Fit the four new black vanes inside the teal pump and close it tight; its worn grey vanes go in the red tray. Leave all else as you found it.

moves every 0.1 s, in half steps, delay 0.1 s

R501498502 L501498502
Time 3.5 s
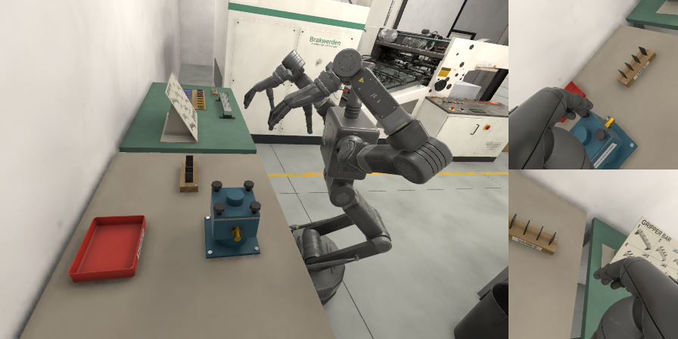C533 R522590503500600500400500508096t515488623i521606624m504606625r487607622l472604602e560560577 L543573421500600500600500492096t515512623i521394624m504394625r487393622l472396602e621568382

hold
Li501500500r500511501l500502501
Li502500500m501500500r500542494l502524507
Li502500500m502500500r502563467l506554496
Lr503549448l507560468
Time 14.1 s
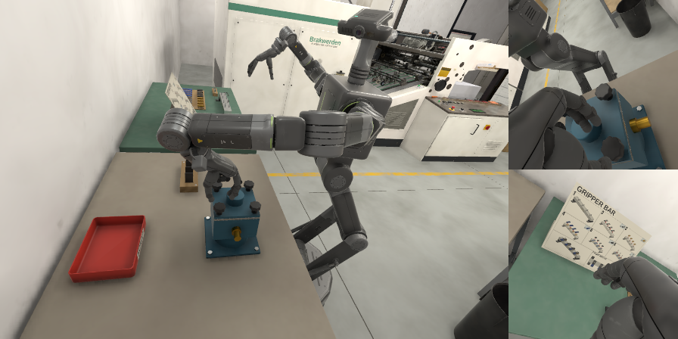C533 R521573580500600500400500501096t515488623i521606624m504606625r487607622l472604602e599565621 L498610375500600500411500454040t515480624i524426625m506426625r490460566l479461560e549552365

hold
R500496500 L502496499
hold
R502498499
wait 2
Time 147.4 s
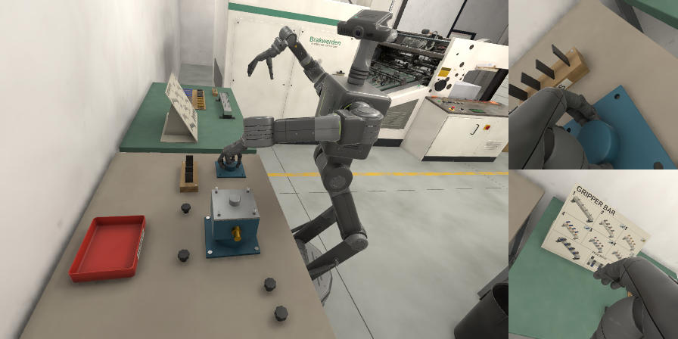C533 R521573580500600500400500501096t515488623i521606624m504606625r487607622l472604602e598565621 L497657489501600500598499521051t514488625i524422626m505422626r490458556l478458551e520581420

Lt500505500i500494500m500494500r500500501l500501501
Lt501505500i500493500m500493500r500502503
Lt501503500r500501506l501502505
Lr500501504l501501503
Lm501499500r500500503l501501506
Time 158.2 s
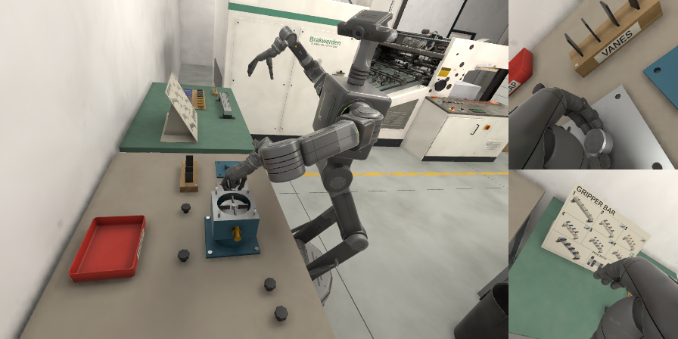C533 R521573580500600500400500501096t515488623i521606624m504606625r487607622l472604602e599565621 L505658447499600500598501521031t515477624i524431625m506431625r490458556l478459551e535580379

Lt500505500i500494500m500494500r500500501l500501501
Lt500505500i499493500m500494500r500502503l500501503
Lr500501506
Lr500501504l501501506
Lr500500503
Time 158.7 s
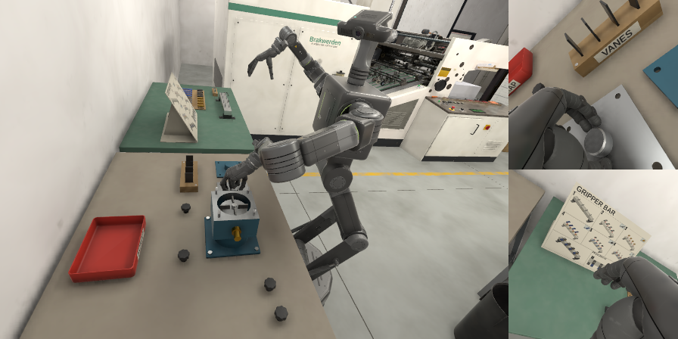C533 R521573580500600500400500501096t515488623i521606624m504606625r487607622l472604602e599565621 L505658447500600500598501521043t514482624i524424625m506425625r490460559l478460553e535580379

Lr500500502l500500503
Lr500500502l500500502
Lm501500500r500500502
Lr500500502
Lr500500502l500500501
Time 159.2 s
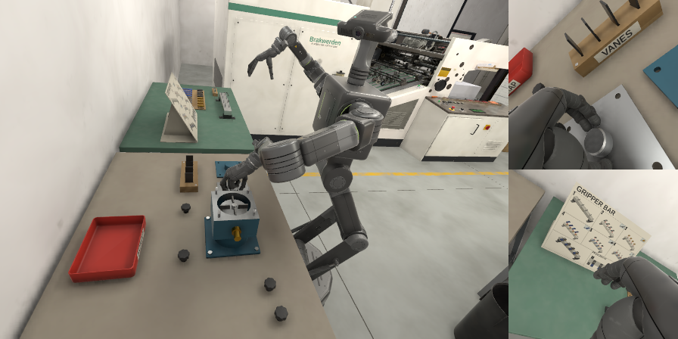C533 R521573580500600500400500501096t515488623i521606624m504606625r487607622l472604602e599565621 L505658447500600500598501521044t514483624i523424625m506424625r490460564l479461559e535580379

hold
L501498497
L503498497
hold
L501500497
hold
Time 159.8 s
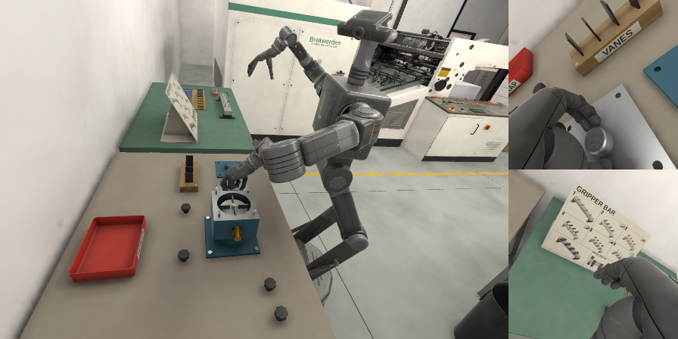C533 R521573580500600500400500501096t515488623i521606624m504606625r487607622l472604602e599565621 L505658447499600500598501521044t514483624i523424625m507424625r490460566l478461560e535580379

hold
L499486498
L501468496
L502440485
L502416466t500497500i500503500m500503500e527446460
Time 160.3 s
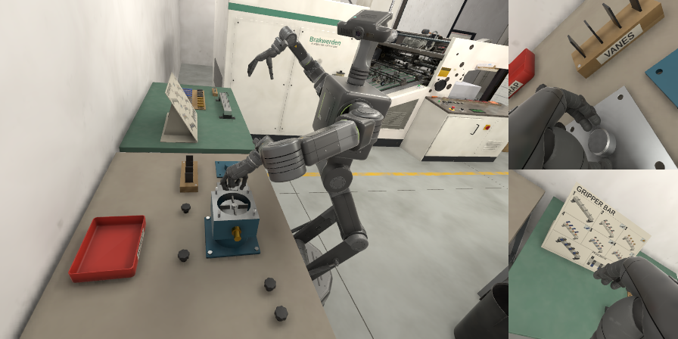C533 R521573580500600500400500501096t515488623i521606624m504606625r487607622l472604602e599565621 L505655446499600500598501522044t515483624i523424625m507424625r490460566l478461560e536578378

L500400433t500491500i500508500m500509500e558434431
Re502500499 L502390401t500488500i500512500m500512500e596434407
L503388377t500489500i500512500m500511500e630446400
L506394366t501497499i500502499m500502499
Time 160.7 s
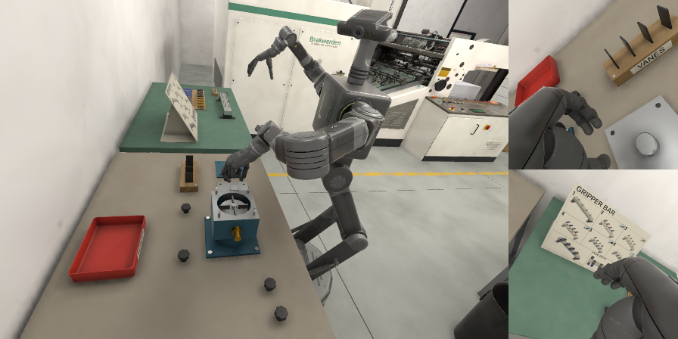C533 R521573580500600500400500501096t515488623i521606624m504606625r487607622l472604602e599565621 L505635433499600500598501522028t515475624i523431626m507432626r490460566l478461560e548565364

L505406362t501491498i500504499m499505498r500500498l501500498
L504430373t500497500i500502500m500502500r500500501l501500500
L502472399t500498500m500502500r499500500
L499514431t501492498i499506499m500505499r500499498l500500498
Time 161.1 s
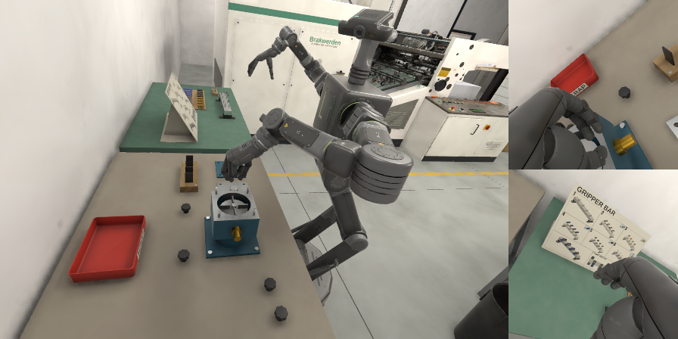C533 R522572579500600500400500501096t515488623i521606624m504606625r487607622l472604602e599565621 L506615405499600500598501521013t515466623i523438625m506439624r490460565l479461559e580563348

L497534463t500499500i500501500m500501500r500500501l500500501
L496532487t500494498i500503499m500503499r500500499l500500499
L497518499t499505502i501497501m500497501r500500502l500500501
Ll500500501
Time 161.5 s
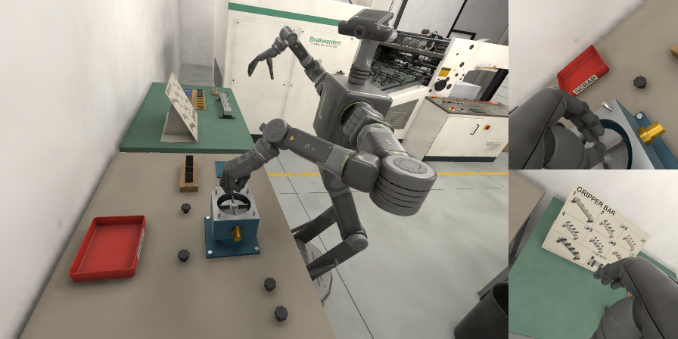C533 R521573580500600500400500501096t515488623i521606624m504606625r487607622l472604602e599565621 L506620395500600500598500521006t516463623i523441625m506442624r490460565l479461559e588566346

hold
hold
L500500500
hold
hold
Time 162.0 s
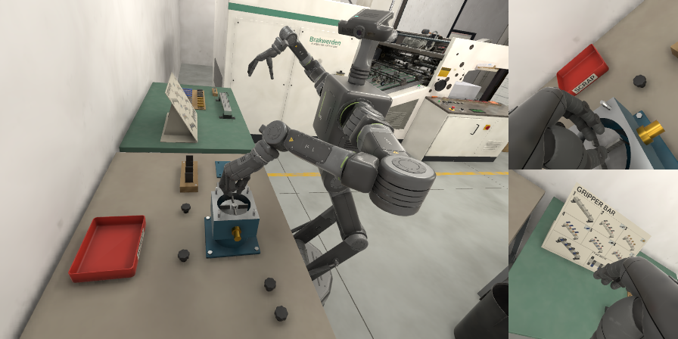C533 R521573580500600500400500501096t515488623i521606624m504606625r487607622l472604602e599565621 L506620395499600500598501521013t515467625i524439626m506439625r490460566l479461560e588566346

L498500501
hold
L498500501
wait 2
L498514501
L498528501499502498500
L500532500
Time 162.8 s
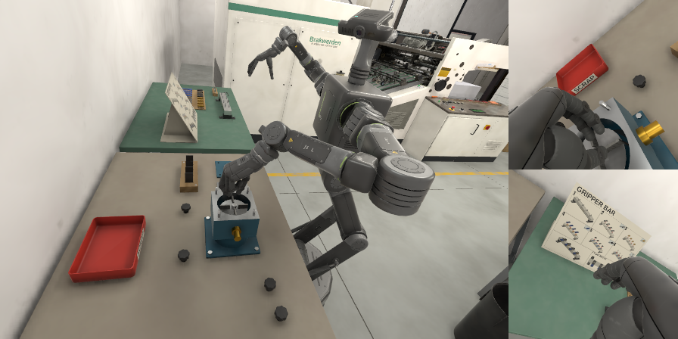C533 R521573580500600500400500501096t515488623i521606624m504606625r487607622l472604602e599565621 L506622395499600500598501521013t515467625i524439626m506439625r490460566l479461560e588566346

L498528501
L498522501
L499514498
L500508500
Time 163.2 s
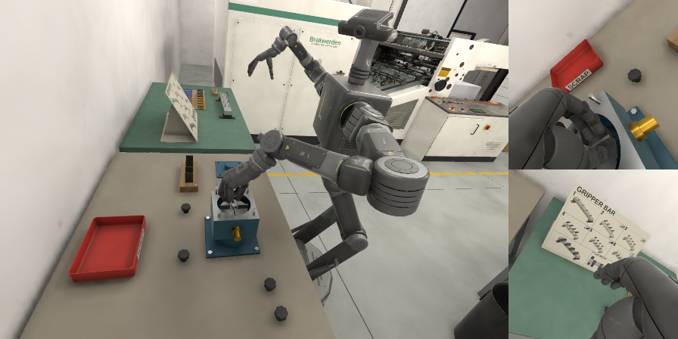C533 R521573580500600500400500501096t515488623i521606624m504606625r487607622l472604602e599565621 L506628396500600499598500521013t515467625i524439626m506439625r490460566l479461560e586567346

L500502500
hold
Lt500496500i500503500m500502500
Lt500494500i500506500m500504500
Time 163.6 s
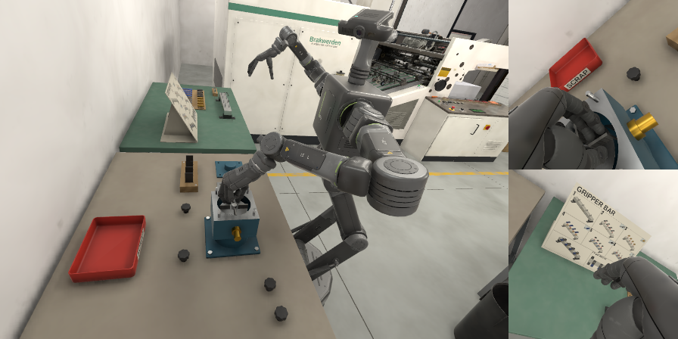C533 R521573580500600500400500501096t515488623i521606624m504606625r487607622l472604602e599565621 L506629395500600499598500521013t515467625i524439626m506439625r490460566l479461560e586567346

Lt500494500m500504500
Lt500494500i500506500m500505501
Lt500495500i500506500m500505501
Lt500499500i500501500m500505500
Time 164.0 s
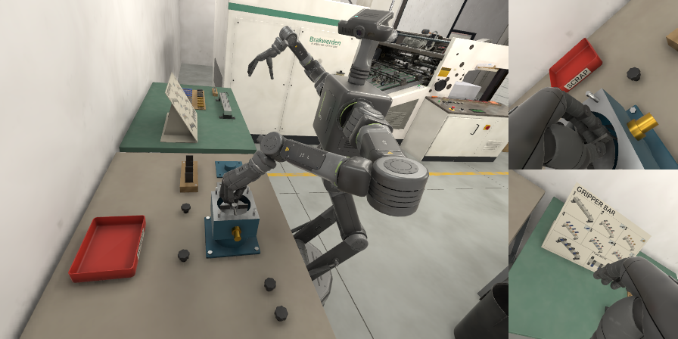C533 R521573580500600500400500501096t515488623i521606624m504606625r487607622l472604602e599565621 L506629395500600499598500521002t515461625i524445626m506444626r490460566l479461560e586567346

L500502500t501494498i499503498m500502498r500500499l500500499
Lt501488496i498505497m500502497r500500497l500500497
Ll501500497
Lm499504498r500500497
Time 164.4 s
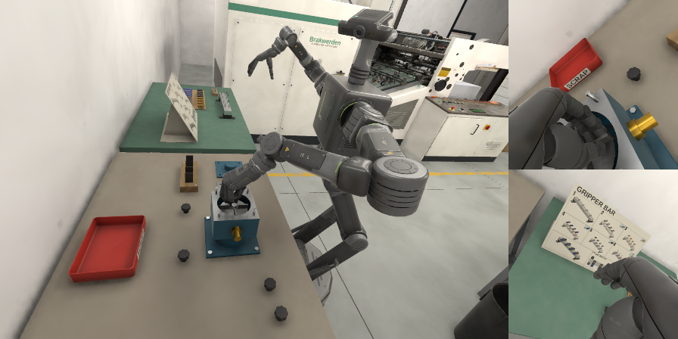C533 R521573580500600500400500501096t515488623i521606624m504606625r487607622l472604602e599565621 L506629395500600499598500521000t515460625i524445626m507444625r490460564l479461558e586567346

Li499506498r500500497l501499498
Ll500500498
Lr500500497l500500498
L497494499r500500497l500500498
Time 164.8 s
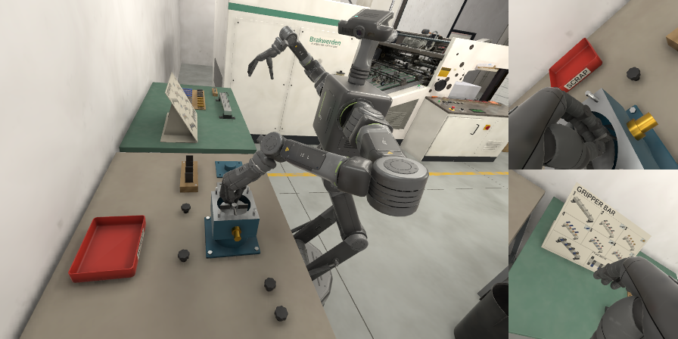C533 R521573580500600500400500501096t515488623i521606624m504606625r487607622l472604602e599565621 L506629396500600499598500521000t515460625i524445626m506444625r490460561l479460555e586567346

L497486499
L500474500m500504498r500499497l500499498
L500464500
L498452501
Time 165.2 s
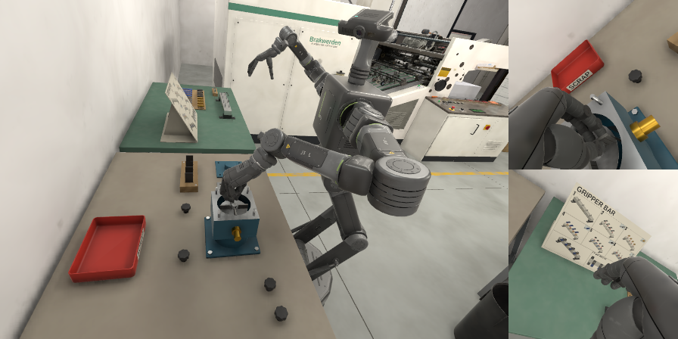C533 R521573580500600500400500501096t515488623i521606624m504606625r487607622l472604602e599565621 L506625395500600499598500521000t515460625i524445626m506445625r491459558l479460553e587567346

L498442501r499499499l500499499
L500442500
L499448498
L500460500r500498499
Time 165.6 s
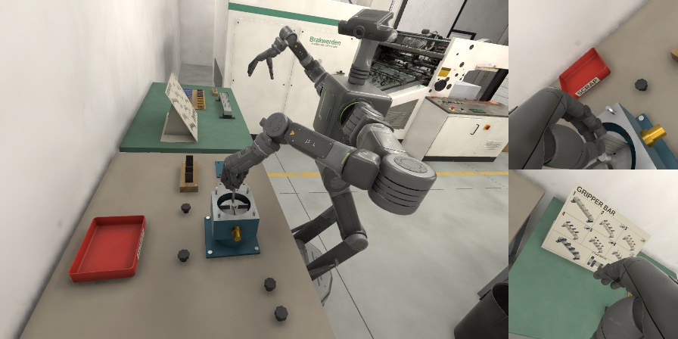C533 R521573580500600500400500501096t515488623i521606624m504606625r487607622l472604602e599565621 L506614396500600499598500521000t515460625i524445626m506444625r490458557l478459552e588566346

L498470501
L498484501
hold
hold
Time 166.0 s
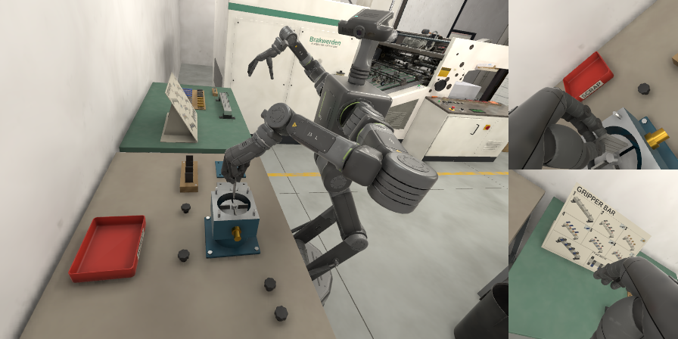C533 R521573580500600500400500501096t515488623i521606624m504606625r487607622l472604602e599565621 L506609396500600499598500521000t515460625i524446626m506444625r490457556l478458551e588565346

hold
L487488492
L472478484502498499500
L446472469502496499500
Re500502500 L423472455500494500500e461478510
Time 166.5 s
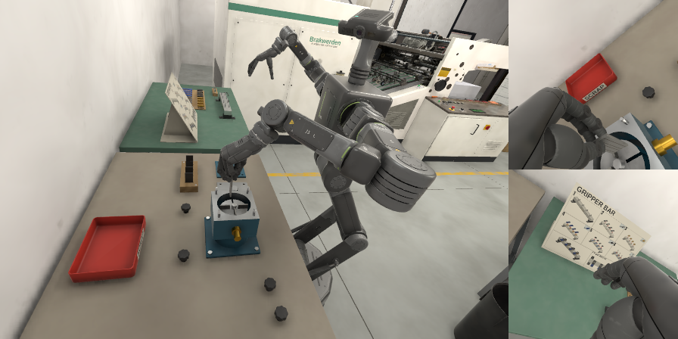C533 R522572580500600500400500501096t515488623i521606624m504606625r487607622l472604602e599565621 L502606393500600500598500522000t515460625i524446626m506444625r490457556l478458551e586564346

L403482445500492500500e452474513
L392490437498490501500
L390498436499490503500
L390502436499492504500
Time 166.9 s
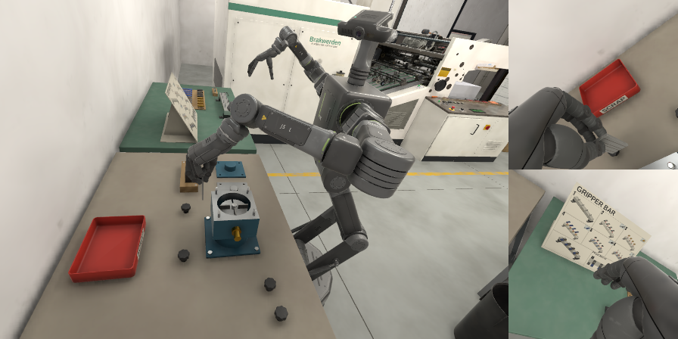C533 R521573580500600500400500501096t515488623i521606624m504606625r487607622l472604602e599565621 L481602381501600500596499528000t515460625i524446626m506444625r490457556l478458551e576559349

L391512434497492509500
L392524436495492516500e440500529
L394546437491490524500e442514529
L394568437488490529500e443526533
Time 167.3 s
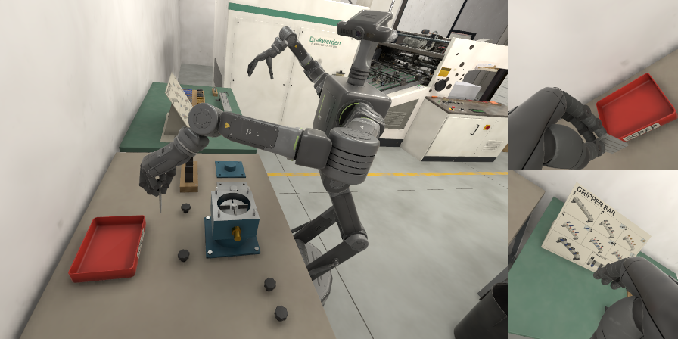C533 R521573580500600500400500501096t515488623i521606624m504606625r487607622l472604602e599565621 L457606367493600498594507533000t515460625i524446626m506444625r490457556l478458551e562558355

L399586439489492531500
L406594441489492531500
L425586454491494526500
L446578469493496519500
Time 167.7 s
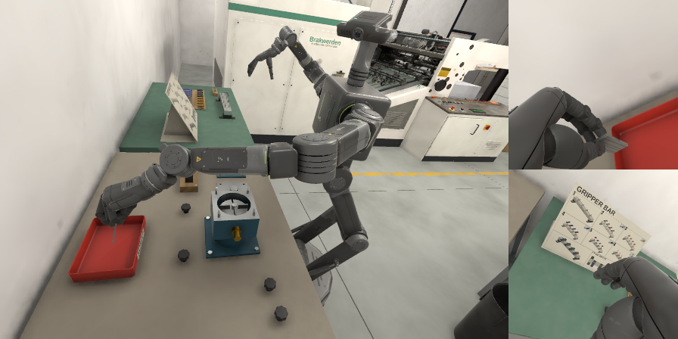C533 R521573580500600500400500501096t515488623i521606624m504606625r487607622l472604602e598566621 L435624354474596489588529538000t515460625i524446626m506444625r490457556l478458551e548566364

L469556482495498512500
L489534493
L501516497
hold
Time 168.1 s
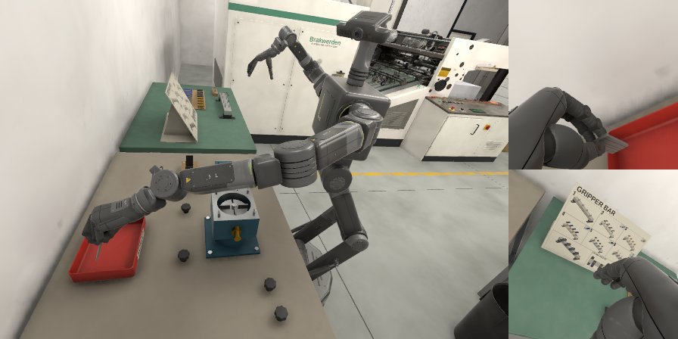C533 R521573580500600500400500501096t515488623i521606624m504606625r487607622l472604602e598566621 L429634350467594486586535538000t515460625i524446626m506444625r490457556l478458551e541575371

L503500501
hold
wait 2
L503496501
hold
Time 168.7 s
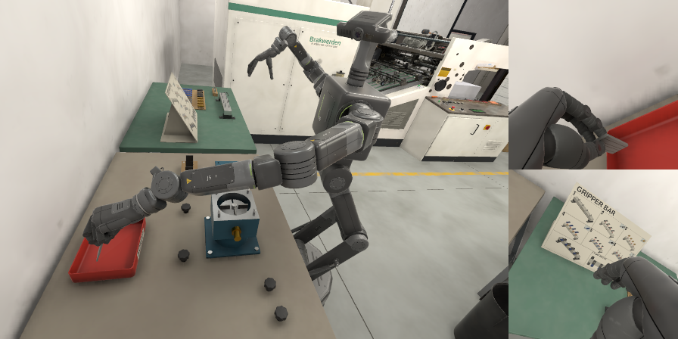C533 R521573580500600500400500501096t515488623i521606624m504606625r487607622l472604602e598566621 L429634350467593486585536538000t515460625i524446626m506444625r490457556l478458551e541576371

hold
hold
Re509492501 L502512499498498501500e494502508
L500526500
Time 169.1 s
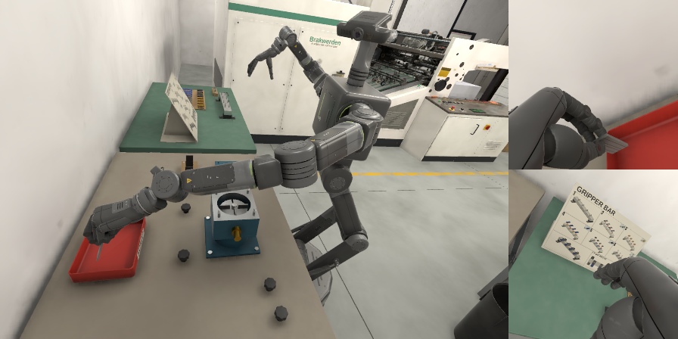C533 R521573580500600500400500501096t515488623i521606624m504606625r487607622l472604602e598566621 L429634350467593486585536538000t515460625i524446626m506444625r490457556l478458551e541576371

L499536503
L501544502
L501534502t502489496l500500499
L500526500
